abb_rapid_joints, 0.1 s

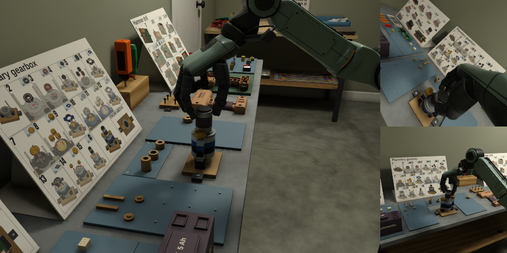R joints 11 4 118 4 -86 -6, 571 -62 140, -1 1 -100, 100 -7 -1, 34, tips 20 27 149, 31 81 150, 9 80 150, -14 51 67. Torso joints 766. Camera 753 659 437, -19 -89 -42, -98 21 0
MoveAbsJ [11.3,4.2,118.2,4.5,-86.2,-5.8], vmax, fine, tool0;
g_MoveTo 34.1;
Set_thumb [19.6,27.4,148.8];
Set_index [31.1,81.1,149.9];
Set_middle [8.7,80.3,150.2];
Set_ring [-14.3,51.3,67.3];
Set_torso [766.0];

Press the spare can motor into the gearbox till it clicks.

MoveAbsJ [11.3,4.2,118.2,4.5,-86.3,-5.8], vmax, fine, tool0;
g_MoveTo 47.0;
Set_thumb [19.6,20.9,148.3];
Set_index [31.1,88.7,149.8];
Set_middle [8.6,89.9,149.2];
Set_ring [-14.3,50.3,71.8];
